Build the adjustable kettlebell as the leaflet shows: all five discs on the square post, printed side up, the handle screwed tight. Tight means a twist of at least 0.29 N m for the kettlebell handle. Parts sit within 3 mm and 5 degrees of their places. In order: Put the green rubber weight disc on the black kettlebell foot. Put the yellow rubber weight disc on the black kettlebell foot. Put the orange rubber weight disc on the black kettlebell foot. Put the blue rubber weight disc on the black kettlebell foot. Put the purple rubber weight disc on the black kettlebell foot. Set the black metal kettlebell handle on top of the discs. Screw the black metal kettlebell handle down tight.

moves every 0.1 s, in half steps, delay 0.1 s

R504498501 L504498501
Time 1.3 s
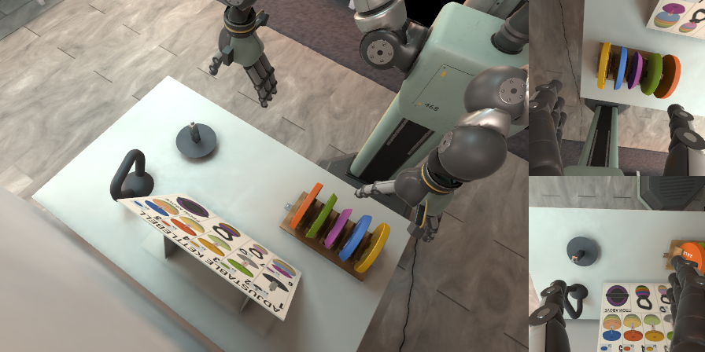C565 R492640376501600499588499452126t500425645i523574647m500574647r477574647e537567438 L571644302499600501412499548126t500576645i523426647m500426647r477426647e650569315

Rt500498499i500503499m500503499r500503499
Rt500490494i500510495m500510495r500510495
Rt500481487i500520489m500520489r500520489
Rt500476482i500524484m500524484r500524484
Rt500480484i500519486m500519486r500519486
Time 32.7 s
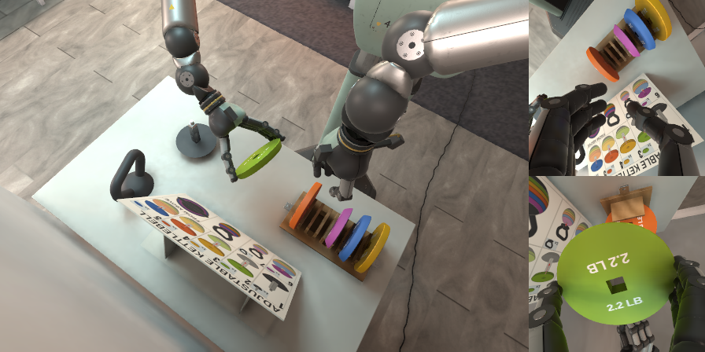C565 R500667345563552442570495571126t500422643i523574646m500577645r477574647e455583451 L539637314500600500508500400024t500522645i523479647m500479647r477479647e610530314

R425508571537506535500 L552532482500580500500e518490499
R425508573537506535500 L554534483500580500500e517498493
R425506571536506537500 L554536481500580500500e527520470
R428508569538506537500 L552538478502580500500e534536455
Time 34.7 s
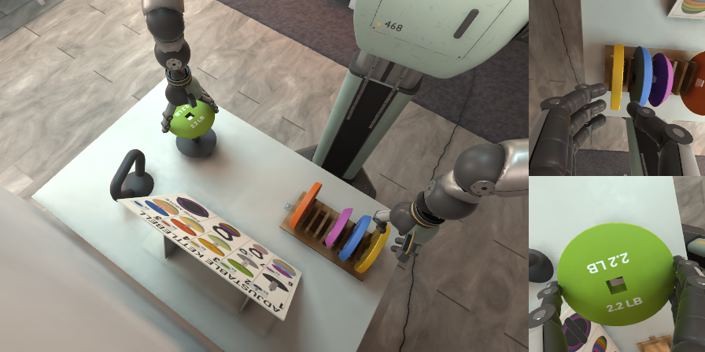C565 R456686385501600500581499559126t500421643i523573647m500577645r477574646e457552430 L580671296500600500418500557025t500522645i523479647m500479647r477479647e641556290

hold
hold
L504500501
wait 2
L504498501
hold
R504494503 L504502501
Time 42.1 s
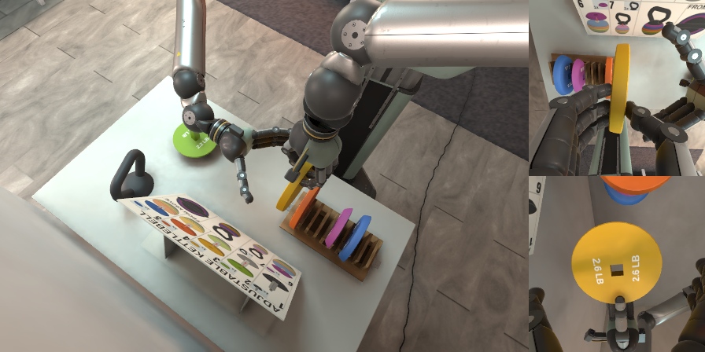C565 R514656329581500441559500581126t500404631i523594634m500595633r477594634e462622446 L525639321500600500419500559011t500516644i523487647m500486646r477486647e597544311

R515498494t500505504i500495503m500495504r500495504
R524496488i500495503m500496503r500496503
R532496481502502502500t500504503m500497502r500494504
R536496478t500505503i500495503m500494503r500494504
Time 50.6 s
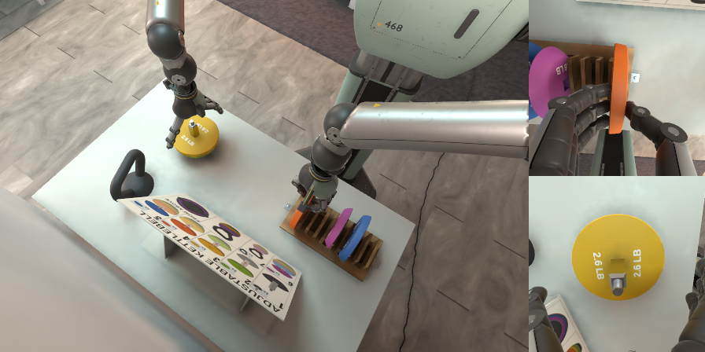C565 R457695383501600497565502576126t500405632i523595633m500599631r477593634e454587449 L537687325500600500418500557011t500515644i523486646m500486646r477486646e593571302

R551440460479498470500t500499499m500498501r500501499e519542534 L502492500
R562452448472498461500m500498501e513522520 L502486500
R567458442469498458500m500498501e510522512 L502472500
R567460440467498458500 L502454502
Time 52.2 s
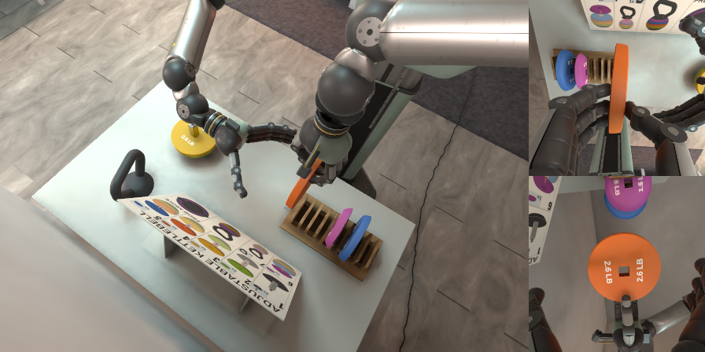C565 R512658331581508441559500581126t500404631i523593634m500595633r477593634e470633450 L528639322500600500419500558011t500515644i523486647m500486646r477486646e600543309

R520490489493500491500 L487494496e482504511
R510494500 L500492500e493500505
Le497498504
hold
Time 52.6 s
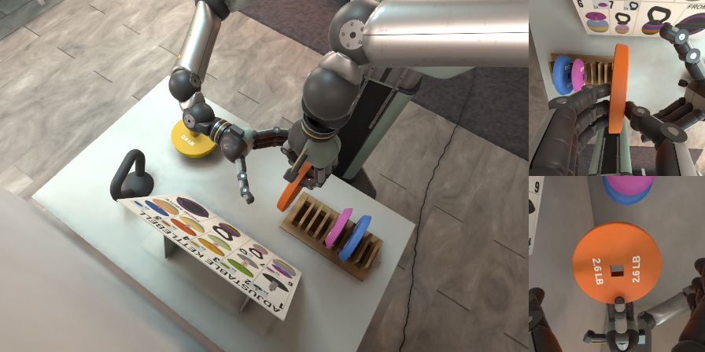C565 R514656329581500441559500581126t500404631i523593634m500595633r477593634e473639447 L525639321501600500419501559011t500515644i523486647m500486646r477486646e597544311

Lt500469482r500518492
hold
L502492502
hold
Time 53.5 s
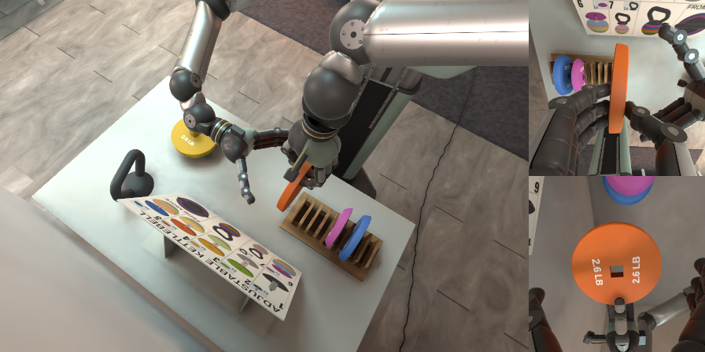C565 R515656328581500441559500581126t500405631i523592635m500593634r477592635e473639447 L525639321501600500419500559011t500515644i523486647m500486646r477486646e597543312

R534496479t500505504i500495503m500496503r500495503
R538496478t500507505i500495504m500493505r500495504
R536496478500502500500t500507505i500495504m500493505r500495504
R527496484t500506504i500496503m500494504r500496503
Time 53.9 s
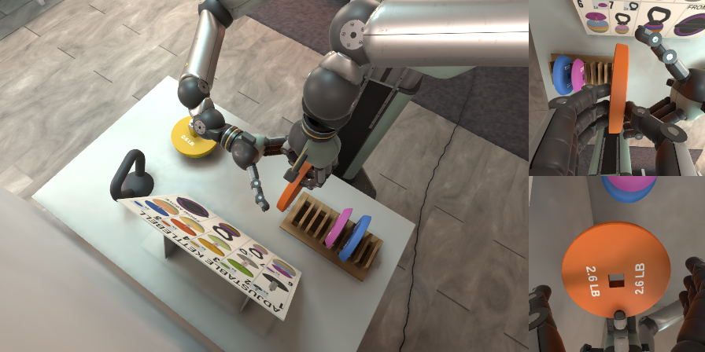C565 R521656324581500441559500581126t500410636i523586639m500587639r477586639e475643443 L525639321501600500419500559011t500515644i523486647m500486646r477486646e597543312

R520498491t500506504i500494504m500493504r500494504
Rt500506504i500493504m500493504r500493504
Rt500505503i500494503
Rt500505503i500494503m500499500r500494503
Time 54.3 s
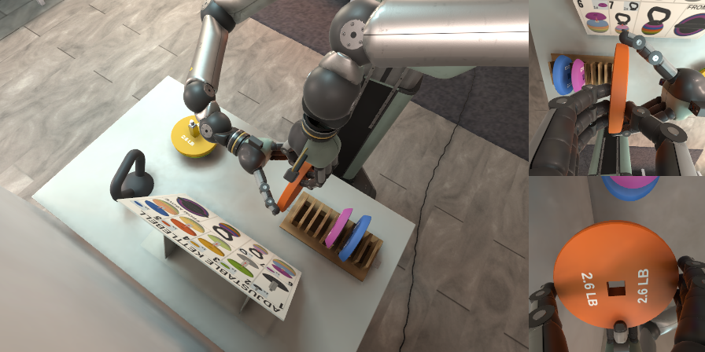C565 R524656321580500440560500580126t500417641i523579644m500580643r477579644e476645441 L525639321501600500419500559011t500515644i523486647m500486646r477486646e596543312

R504496501t500501500i500495502r500494502
Ri500501500r500499500
Rt500514506i500494502m500491504r500493503
Rt500530510i500486505m500483507r500485505
Rt500542510i500478506m500476508r500478507
hold
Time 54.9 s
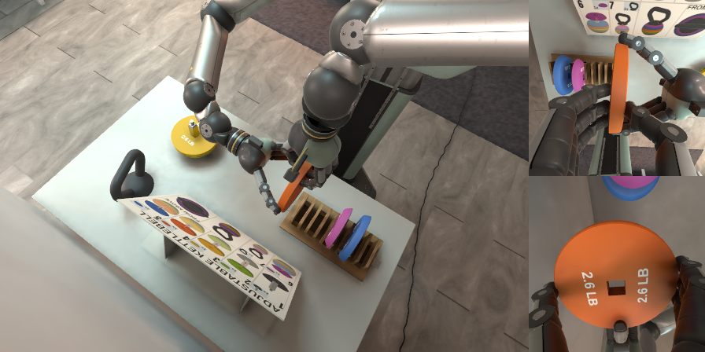C565 R524656321580500440560500580126t500419642i523576645m500579644r477576645e476645441 L525639321501600500419501559011t500515644i523486647m500486646r477486646e596543312

Rt500541509i500478506m500476507r500477506
L502498502t500476488i500515494m500514494r500514494
Lt500492497i500505498m500505498r500505498
L504494503t500501500i500499500m500499500r500499500
L504492503
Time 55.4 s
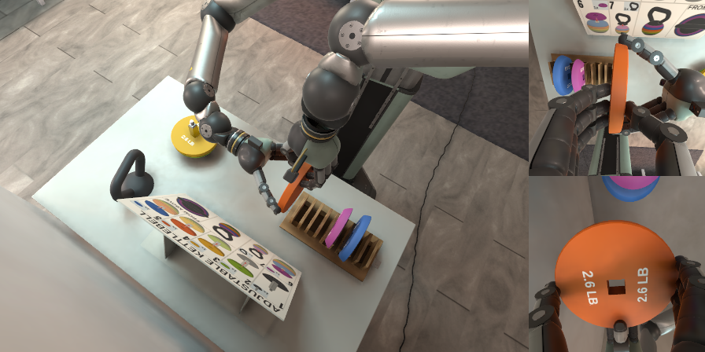C565 R524656321580500440560499580126t500420642i523575646m500579644r477576646e476645442 L525640321501600500419501559013t500516644i523485647m500485647r477485646e596544312

L504492503
Lt500500499i500500499m500500499r500499500
R504494501 L504492503t500503500i500498500m500498500r500498500
R504498501 L504486503t500505500i500496500m500496500r500496500
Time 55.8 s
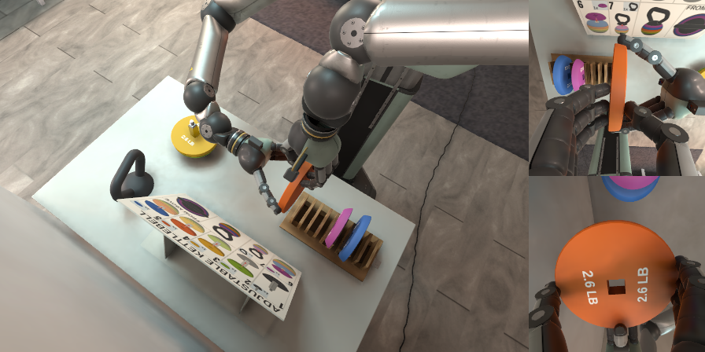C565 R524656321580500440560499580126t500420642i523575646m500579644r477576646e476645441 L525639321500600500419500559016t500517644i523483647m500483647r477483647e597543312

R502504502 L506480503t500503500
R496512510501500504500 L510472500
R485518520507500509500 L517470497i500498500
R463518536515500519500 L528486492t500501501
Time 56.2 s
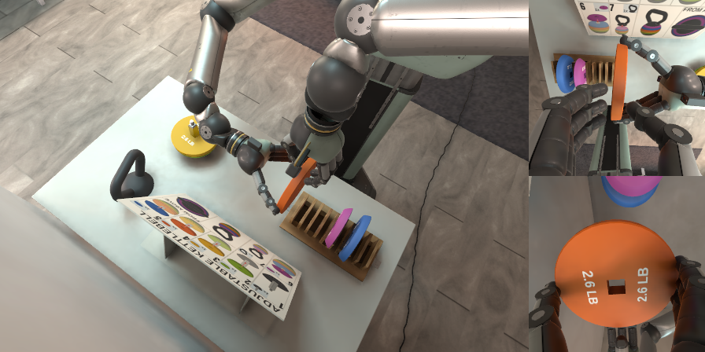C565 R523659322580503440560500580126t500420642i523575646m500579644r477575646e476645442 L525634321500600500419500559023t500521644i523480647m500480647r477479647e598541312

R446514554523502530500 L536508490
R434510566528502537500 L543526487i500500499
R429510571530500540500 L545536485t500501500
R427508571530500540500e460398532 L547540486500498500500
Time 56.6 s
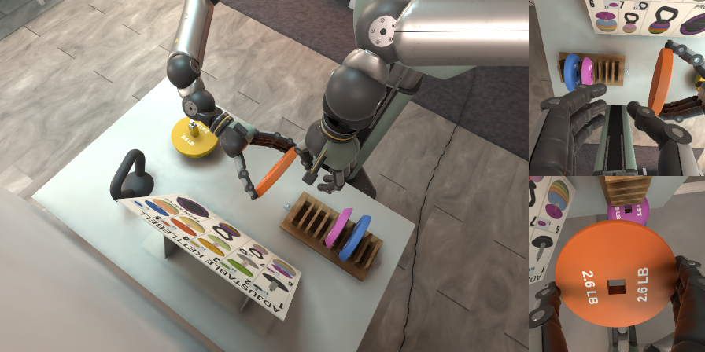C565 R510665334575532442561499579126t500420642i523575646m500579644r477575646e468630450 L533637318500600500419500559024t500522645i523479647m500479647r477479647e603541308

R425508571530500540500t500540509m500475507 L547542486
R427506571530502540500 L547540486
R427506571532502540500 L547540486
R429508571532500540500 L547540486
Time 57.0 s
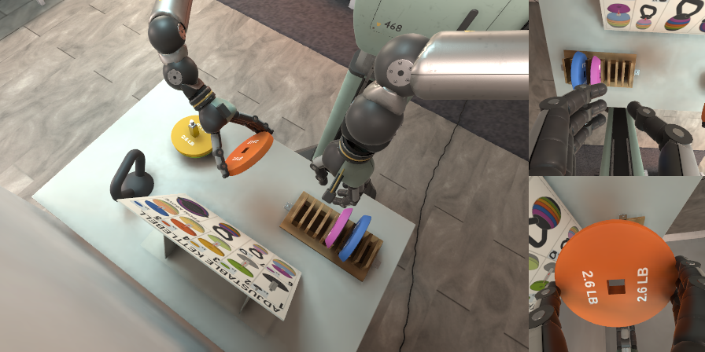C565 R494669350560565453562499578126t500420642i523575646m500578644r477575646e461609457 L542646314501600500419500558025t500522645i523479646m500479647r477479647e610545302

R427508571532500540500 L547540486500498500500
R427508571532502540500 L547540486e525516482
R425508571531502542500e491466494 L545540485
R425510573531500542500e488454490 L545540485
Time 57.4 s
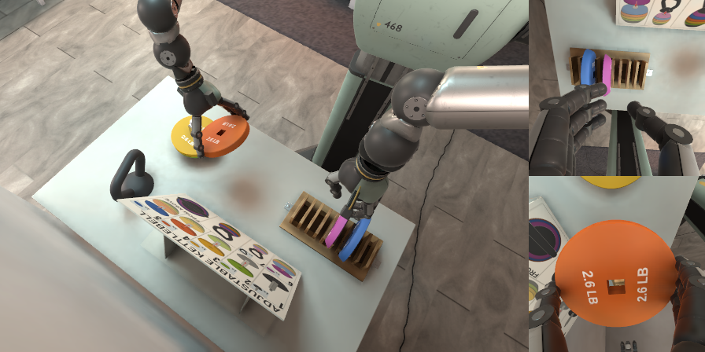C565 R477673365537588471563499577126t500420642i523575646m500578644r477575646e460602458 L551656310501600500418500557025t500522645i523479646m500479647r477479647e617549297

R427512571532500540500e486454486 L547542486
R434514566530502538500 L547540486500498502500
R442518557527502535500 L547540486
R457524541520502526500 L545538485
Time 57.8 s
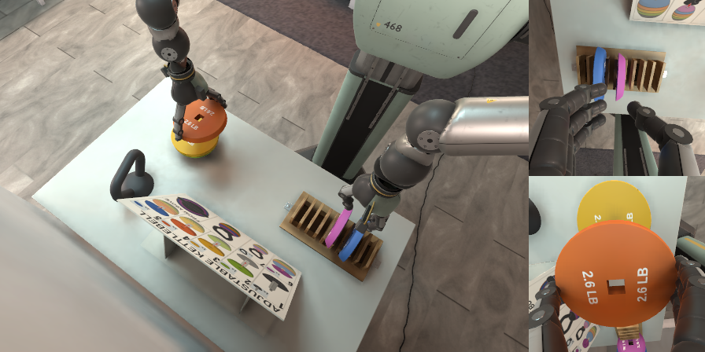C565 R462678380510599492564500577126t500420642i523575646m500578644r477575646e458595457 L561665307500600500418500557025t500522645i523479646m500479647r477479647e623554293

R473528530513502516500 L540536489500500500500
R487524518507500509500 L532526491
R497514508 L521516495
R501502504 L512506498
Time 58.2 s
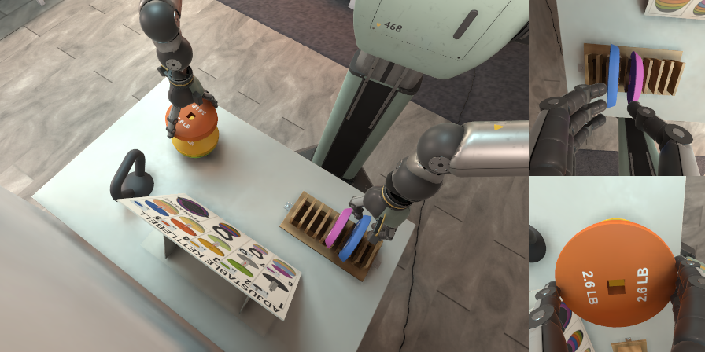C565 R456685385500600500564500577126t500420642i523575646m500578644r477575646e456592454 L568672304500600500418500557025t500522645i523479646m500479647r477479647e629558290

hold
L504498501
hold
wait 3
L506498501
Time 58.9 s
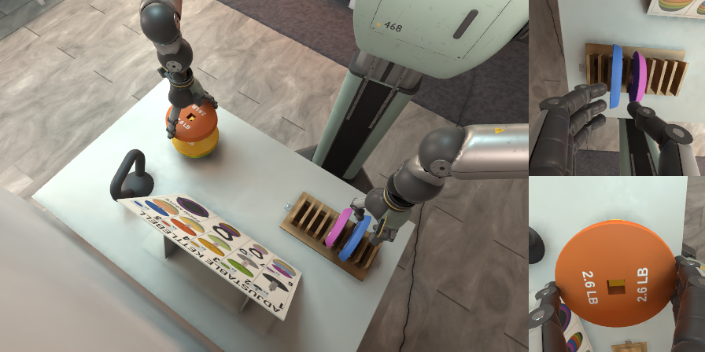C565 R456686385500600500564500577126t500420642i523575646m500578644r477575646e456592454 L568673304500600500418500557025t500522645i523479646m500479647r477479647e629559290

Rt500539509
L504498501
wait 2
R504494501 L504506501
R504498501 L504514501
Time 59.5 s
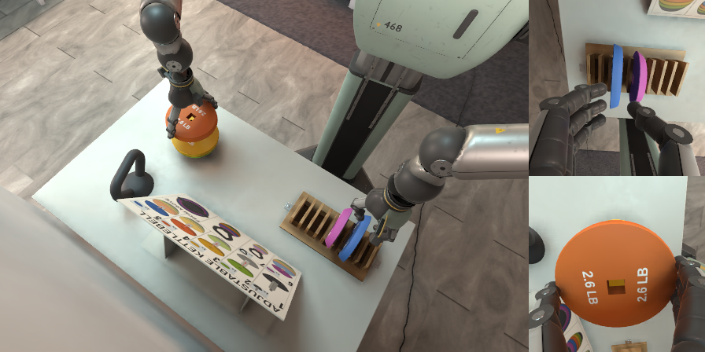C565 R456687385500600500564500577126t500420642i523575646m500578644r477575646e456592453 L569673304500600500418500557025t500522645i523479646m500479647r477479647e629559289

R504504501498500500500 L504526499500498500500
R504508501 L504534499
R504514503 L504538499
R504518501 L504536499
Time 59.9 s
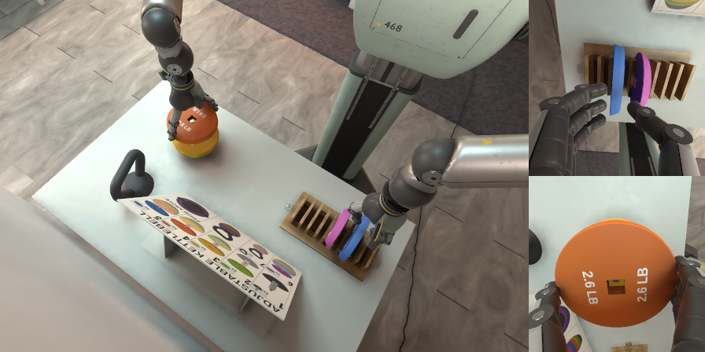C565 R456690385500600499564500577126t500420642i523575646m500578644r477575646e456592453 L569679303501600500417500556025t500522645i523479646m500479647r477479647e628563289

R504522501 L504532499
R504526501t500538509m500474508r500477507 L504526501
R506536499498500498500e487476469 L504522501
R506540499e487468457 L504520501
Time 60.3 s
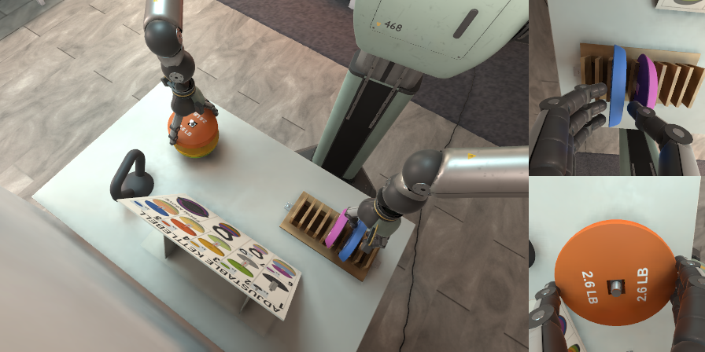C565 R456698385500600500565500576126t500420642i523575646m500578644r477575646e454587448 L569687303500600500417501556025t500522645i523479646m500479647r477479647e626569288

R507532497e489468456 L504514501
R509522497e491474460 L504508501
R506510499e494482473
R506500499e497486483
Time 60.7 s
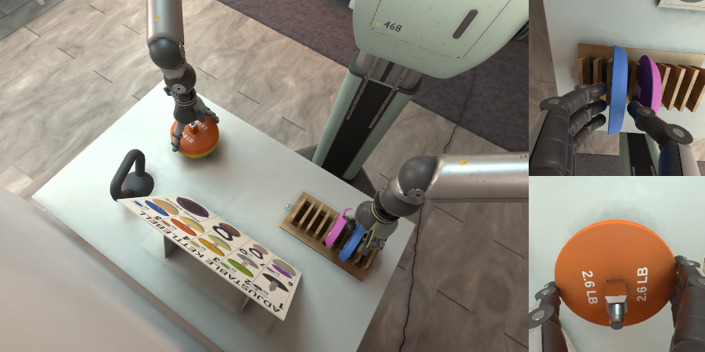C565 R456705385501600500564500577126t500419642i523575646m500578645r477575646e452583441 L569689303500600500417500556025t500522645i523479646m500479647r477479647e626571287

L504498501
hold
hold
hold
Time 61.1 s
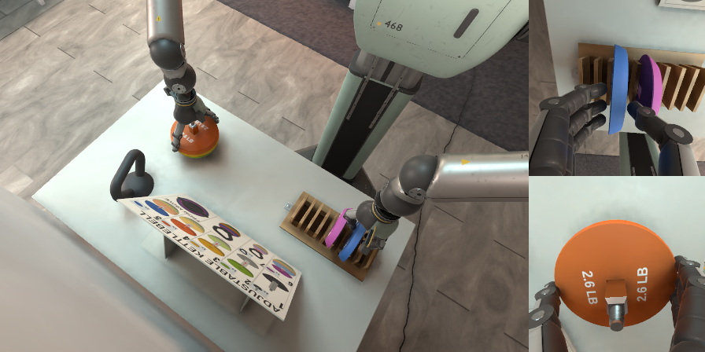C565 R456705385501600499564500577126t500420642i523575646m500578645r477575646e452581439 L569689303500600500417500556025t500522645i523479646m500479647r477479647e626571287

Rt500528509i500485505m500481506r500483505 Lt500498500i500501500m500502500r500502500
R506496499t500509504i500495502m500494503r500494502 Lt500495500i500504500m500505500r500505500
Rt500499500i500501500m500501500r500501500 Lt500495500m500505500r500505500
R506494499 Lt500495500i500504500m500505500r500505500
R506492499i500501500m500500499r500501500 Lt500495500i500504500m500506500r500506500
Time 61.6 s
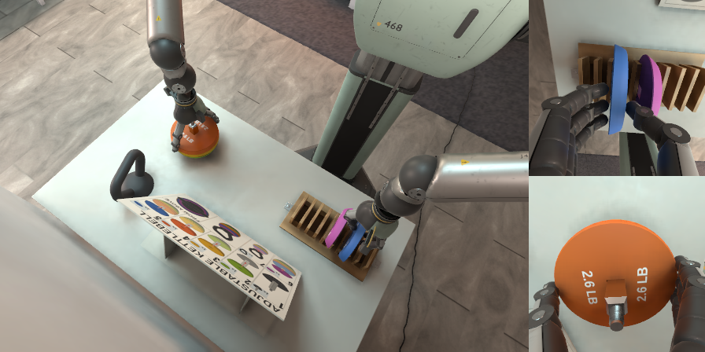C565 R456705385501600499564500577126t500418642i523576646m500579644r477576646e452581440 L569689303500600500417500556018t500519645i523482646m500483647r477483647e626571287

Rt500500499m500500499r500500499 Lt500499500i500504501m500506500r500506500
R504494503t500498498i500502499m500503498r500503498 Lt500500499i500504500m500501499r500500499
R502492502t500495497i500506496m500506496r500506496 Lt500500499i500505500
R501484504t500493495i500509494m500508494r500509494 Li500503500
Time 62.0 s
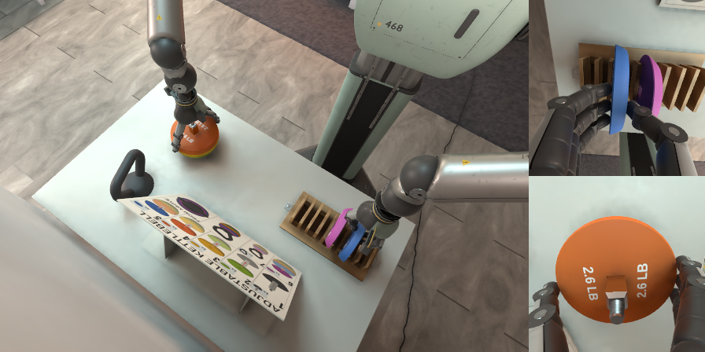C565 R456704384501600499564500577126t500418641i523578645m500580643r477577645e452581440 L569689303500600500417500556015t500519646i523486647m500486647r477486647e626571287

R503470505t500492495i500510493m500510493r500510493 Lt500486495i500506498m500509498r500509498
R506450499498502498500t500492493i500510492m500510493r500510492 Lt500473488i500512495m500516495r500516495
R513436494495500495500t500494495m500506496r500507495 Lt500466480i500518491m500521491r500520492
R525438484490500488500i500504497m500502498r500504497e524574553 Li500518491
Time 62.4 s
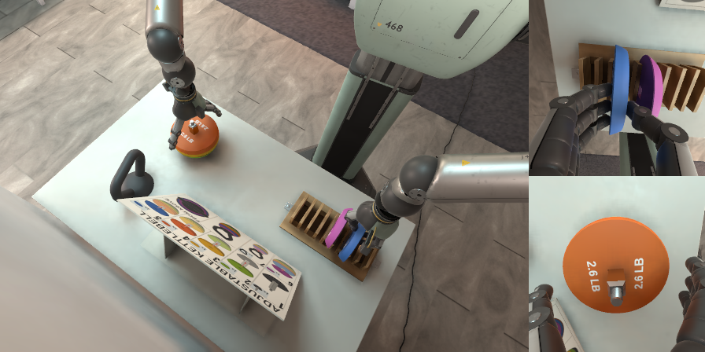C565 R457698384502600498565500576126t500410636i523588638m500591636r477588638e454586448 L569689303500600500417500556012t500517645i523487647m500487647r477487647e625571287

R535446475487500482500m500499500e514534525 Lr500519491
R542458467484498475500e506510511 L500494500t500468481r500520491
R548466457478498472500e505504509 L500486500
R547470459478498472500e505502509 L502472502
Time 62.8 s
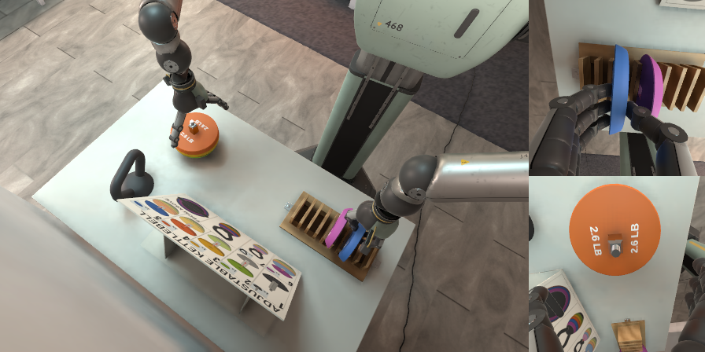C565 R463686378515598488564500577126t500407633i523592635m500592635r477591635e459598457 L569689303501600500417501556011t500516644i523487646m500487647r477487646e625571287

R547470459477498470500e505508507 L500454502
R550470458477500470500e505508507 L502436502
R549472460477500470500 L504416503e518446511
R549472460477498470500 L502402500e522436516
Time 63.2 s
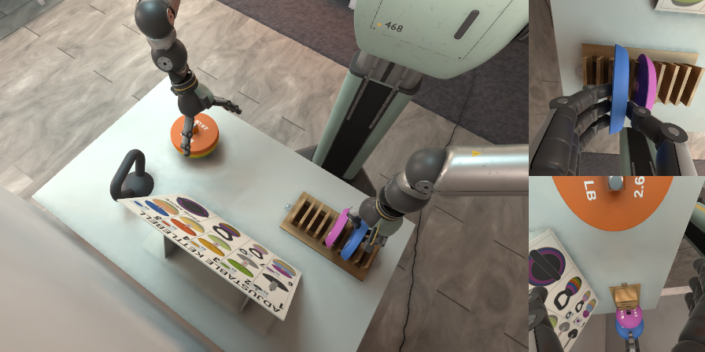C565 R475679367538588471563499578126t500407633i523592635m500592635r477592635e460601459 L569680303501600500417501556011t500516644i523487646m500487647r477487647e628562289

R550472458476498472500 L500394500e525434518
R550474458476500472500 L502392500e529436521
R550474458477500470500 L502392500e524438524
R550474458477500470500 L497396504e516442527
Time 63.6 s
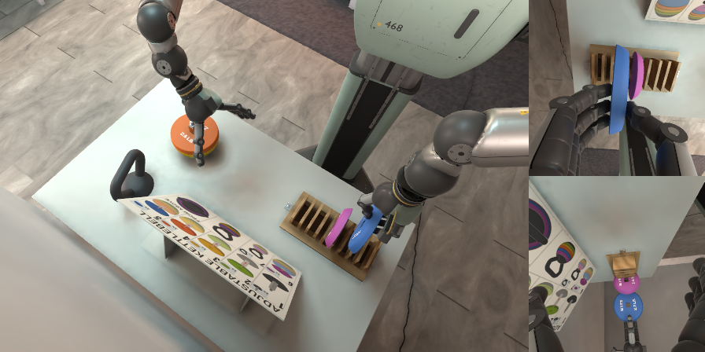C565 R484674358553574459562499578126t500407633i523592635m500592635r477592635e461603459 L569661303500600500417500556011t500516644i523487646m500487647r477487647e633552292

R550472458476500472500 L485402508e504450527
R548474457476500472500 L461426518e471464526
R548474457477498470500 L437450526e441478523
R548476457477498470500 L417474535500502500500e419492523
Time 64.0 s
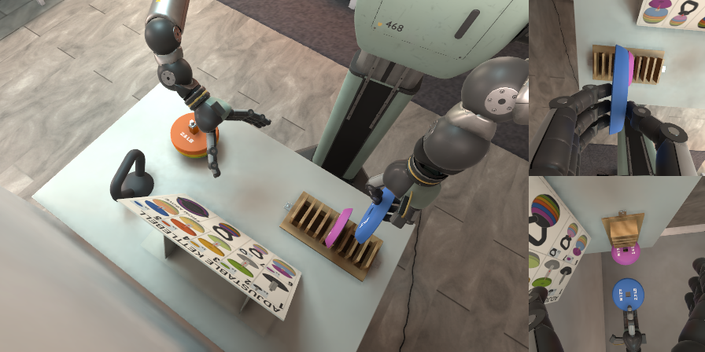C565 R495668348568553449561499579126t500407633i523592635m500592635r477592635e460606457 L565642305500600500417500556011t500516644i523487646m500487647r477487647e634541297

R550476456477500470500 L408490539500504500500e409502525
R552474456476500472500 L408498541e406508529
R552474456476500472500 L412498540500502502500e411508532
R552474458478500472500 L414496538e413510536
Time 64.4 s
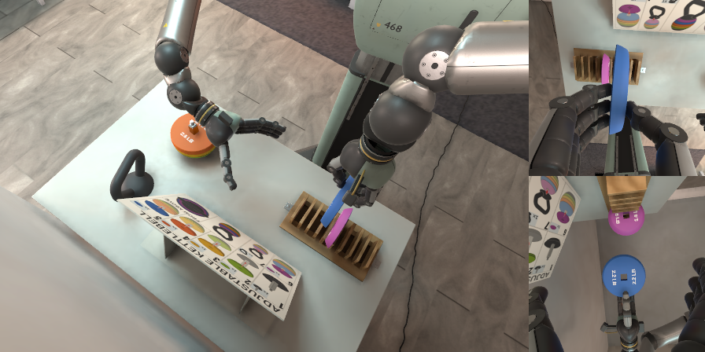C565 R505662338577527443560499580126t500407633i523592635m500592635r477592635e463620454 L545640313501600500418501558011t500516644i523487646m500487647r477487647e615541303

R549476462480500474500 L419496535500502502500e418512539
R537482472485500481500 L440496528e439510534
R523488482490500488500 L462496518t500468482r500521490e461506524
R513492492495500495500 L487492508e482502513
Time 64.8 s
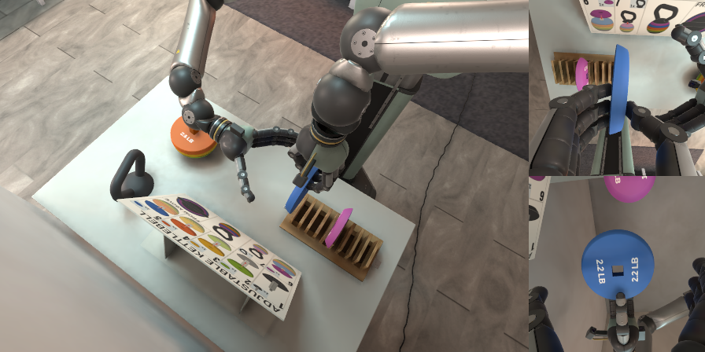C565 R514657329581503441559500581126t500407633i523592635m500592635r477592635e469634448 L527641320501600500419500559011t500516644i523487646m500487647r477487647e598543310

L500492502e493500505
R506498501500500500500 Le498500502
hold
Rt500501501i500499500m500499501r500498501 L504492503
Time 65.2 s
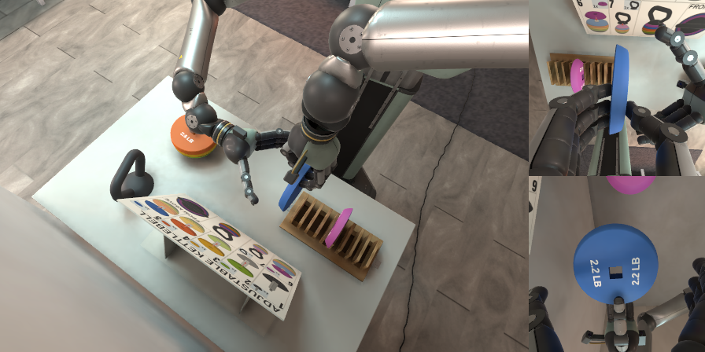C565 R516656328581500441559500581126t500407633i523592635m500592635r477592635e470636447 L525641321500600500419500559011t500516644i523487646m500487647r477487647e596544312

R506498499t500504504i500496503m500495504r500495504
R513498494i500495504
R525496486498500500500t500506505i500495504m500495504r500496504
R534496479t500508505i500494504m500495504r500494504
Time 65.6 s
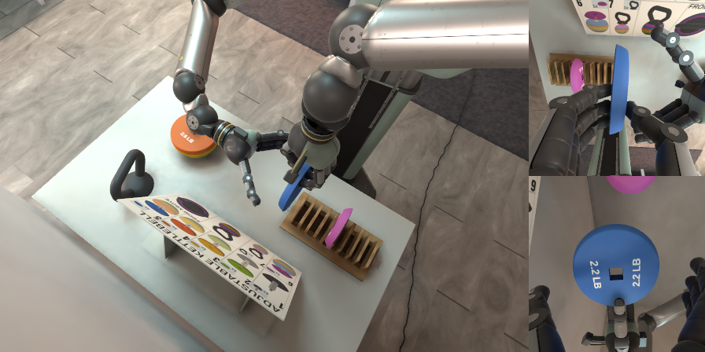C565 R517656327581500441559500581126t500409635i523589637m500588637r477588638e471637446 L525641321500600500419500559011t500516644i523487646m500487647r477487647e596544312

R537496476t500510506i500494504m500495504r500493504
R534496477t500510506i500494504m500494504r500493505
R527496482498500500500t500506503i500495503m500493504r500494503
R520498491t500505503i500495503m500493504r500494503
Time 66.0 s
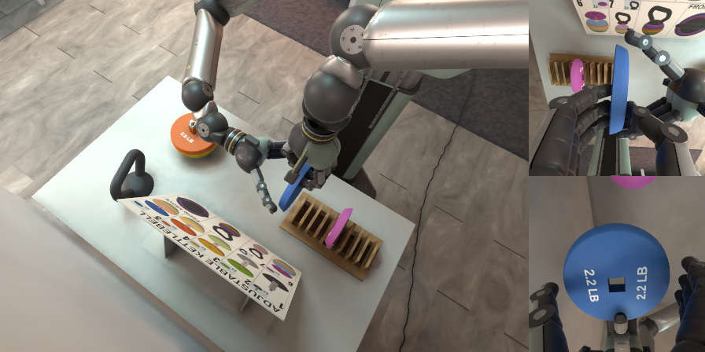C565 R523656322581499441559500581126t500418641i523583642m500583642r477582642e473641442 L525641321500600500419500559011t500516644i523487646m500487647r477487647e596544312

R511498498i500495503m500493504r500493503
Rt500498499i500495503m500498501r500496502
Ri500495502m500499500r500496501
Ri500494502r500502500
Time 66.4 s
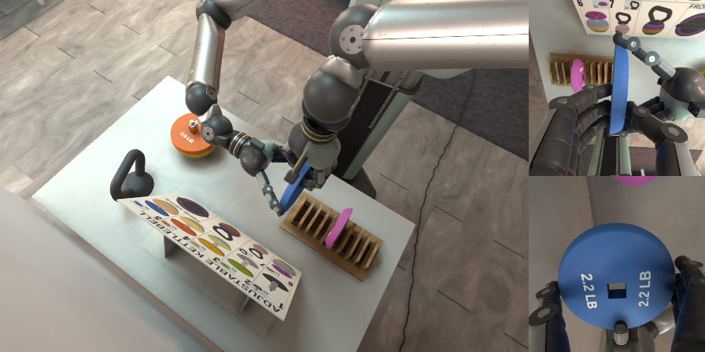C565 R526656320581498441559501581126t500420643i523577645m500578645r477575646e474642440 L525641321500600500419500559011t500516644i523487646m500487647r477487647e596543312

Ri500495501r500502499 Lt500469483r500522489
Rt500503501i500499500r500497501
Rt500517507i500492503m500492504r500489504
Rt500531509i500483505m500484505r500481505
Rt500542509i500476506m500477507r500476506
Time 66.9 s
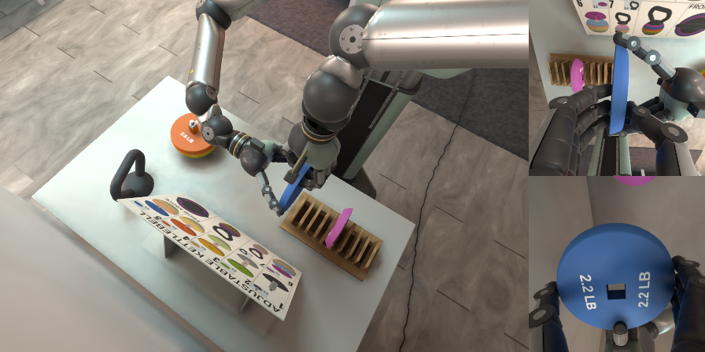C565 R526656320581498441559501581126t500421643i523573646m500577645r477574646e473642440 L525641321500600500419500559011t500516644i523487646m500487647r477487647e596543312

hold
Rt500542508i500475505m500477506r500476505 L504498503t500476488i500514494m500515494r500517492
R504498501 Lt500491497i500505498m500505498r500506498
L504494503t500501500i500499500m500499500r500499500
hold
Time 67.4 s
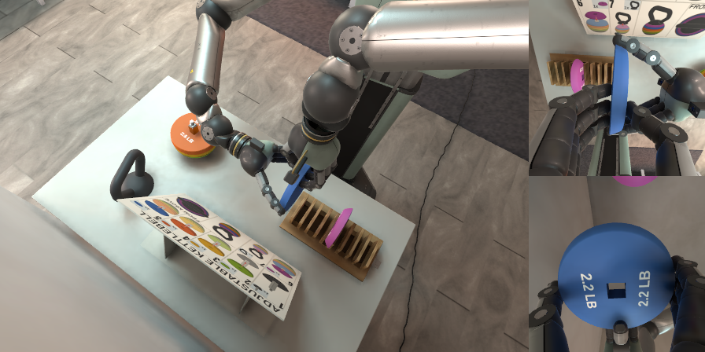C565 R526656320581498441559501581126t500422644i523572647m500576646r477572647e474643440 L525641321500600500419500559012t500517645i523487646m500487647r477487647e596544312

L504492503r500499500
L504492503t500500499i500500499m500500499
R504494501500500500500 L504492503t500502499i500498499m500498499r500498499
R504498501 L504488501t500506499i500494499m500493499r500493499
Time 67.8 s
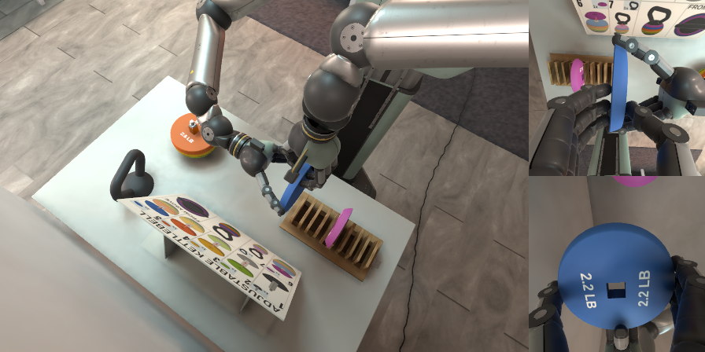C565 R526656320581498441559501581126t500422644i523572647m500576646r477572647e474643440 L525640321500600500419500559016t500519645i523485647m500485647r477485647e597543312

R502504502 L506482501t500506500i500493500m500493499
R494512509503500505500 L508474501t500503500i500496500m500496500r500496500
R483520519509502510500 L512470500t500500501i500499501
R463520538515502521500 L519486497
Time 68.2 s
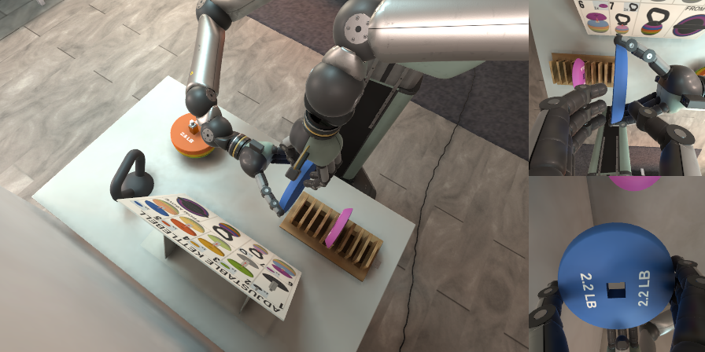C565 R525658321581500441559500581126t500422644i523572647m500576646r477572647e473642441 L525637321500600500419500559027t500524644i523479646m500479646r477479646e598541312

R444518555521500530500 L527508494
R432512568528500537500e452406543 L534528493
R427512573532502540500t500541508r500476505 L536540492
R425510573531502542500 L538544490
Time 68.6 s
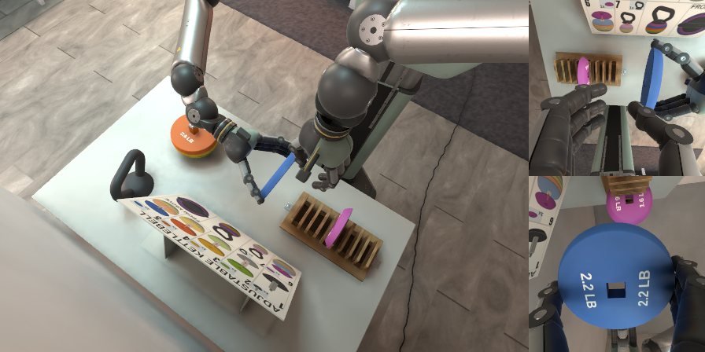C565 R513664332578525442560499580126t500422644i523572647m500575646r477572647e465627449 L530638320500600500419500559026t500523645i523479647m500478646r477479646e602541309

R427510573531500542500e466378523 L538544490
R431510570530500540500e481410515 L536544492500498500500
R430510569530500540500e495448515 L534544492
R429510571530500540500e502476514 L534544492
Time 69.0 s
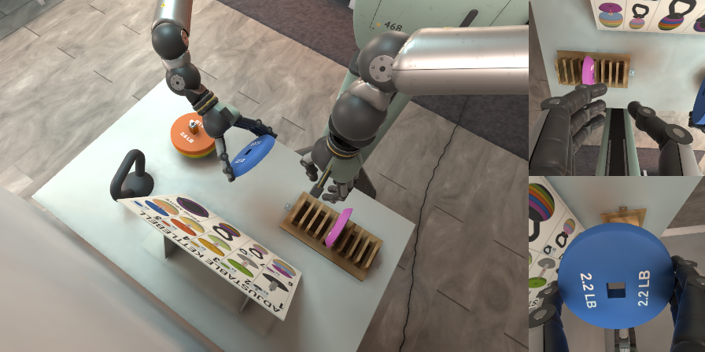C565 R497669347564560451561499579126t500422644i523572647m500575646r477572647e459604455 L537648317500600500419500558026t500523645i523479647m500478646r477479646e606546304

R427510573530500541500e501484508 L536544492
R427510573531500542500 L536544492
R425510573531502542500 L536544492500498502500
R427512573532502540500 L536546492
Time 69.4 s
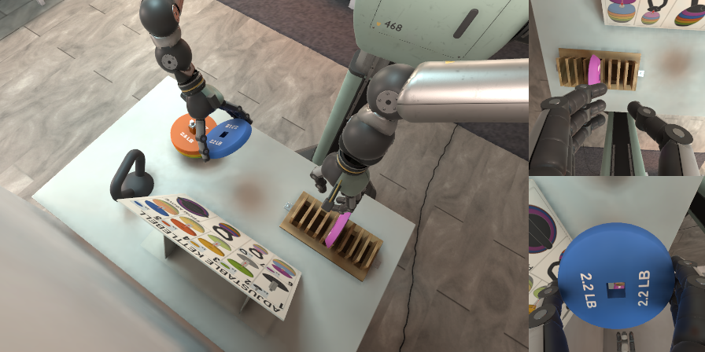C565 R480673363541585468562500579126t500422644i523572647m500575646r477572647e459600458 L544658315501600500418500558026t500523645i523479647m500478646r477479646e609551299

R427514571532502540500 L536544492
R432516568530502540500 L536544492
R439522561529502535500 L536544490
R456528547522500526500t500540508i500474505 L536544492500498500500
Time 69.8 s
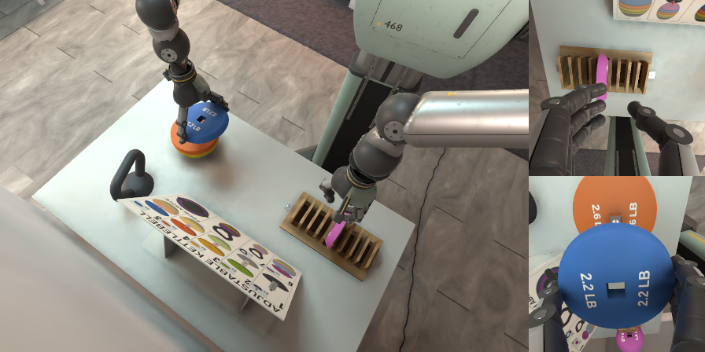C565 R464678378514598489563500578126t500422644i523572647m500575646r477572647e458597457 L551668313500600500418500557026t500523645i523479647m500478646r477479646e613557295

R470530532513500518500 L534540493e508520491
R486526520506500511500 L525530494
R496516510 L517518497
R501504504 L510508500
